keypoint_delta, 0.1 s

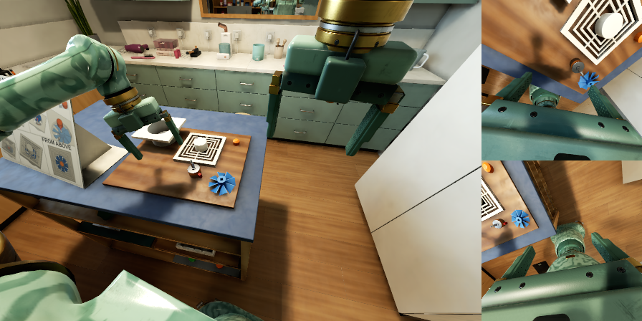R 107 156 197, 0 100 0, 94 0 -35, 110. L -228 300 332, 26 96 -11, 94 -22 26, 110. Base. Camera 1263, 0 73 69, 100 0 0

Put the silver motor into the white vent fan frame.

R500500500 L536504503490509498485497505 B500500500
